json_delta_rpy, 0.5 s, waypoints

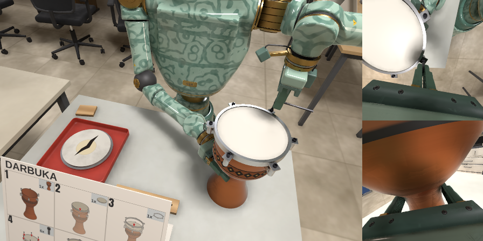R 486 222 129, 63 77 -10, 77 -63 0, 82. L 395 279 344, -1 0 -100, -98 18 1, 4. Base. Camera 895 110 732, -68 -12 -72, -23 97 5

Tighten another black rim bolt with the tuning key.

{"right": {"position": {"x": 0.0, "y": 0.2, "z": 0.3}, "rotation": {"roll": 0.0, "pitch": 0.0, "yaw": 0.2}, "grip": 0.65}, "left": {"position": {"x": 1.3, "y": -0.2, "z": -4.2}, "rotation": {"roll": -0.1, "pitch": 0.1, "yaw": -9.6}, "grip": 0.01}, "base": {"forward": 0.0, "left": 0.1, "turn_left": 0.0}}
